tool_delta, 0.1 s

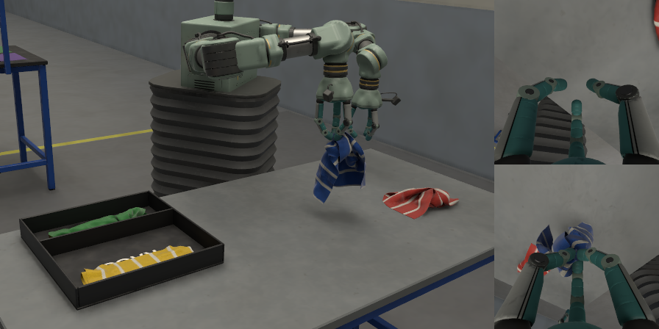R 237 423 1412, 5 100 -7, -65 8 75, 3, tips 0 -10 146, 6 4 145, -9 7 146. L 392 526 1778, 0 100 0, 44 0 -90, 35, tips 0 26 147, 22 -13 147, -22 -13 147. Base. Camera 655, 1 34 94, 100 -4 0

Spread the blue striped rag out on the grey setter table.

R491499501500500499522t500524484i473483476m529481475 L505495500500500498499i500500500m500500500 B500499495
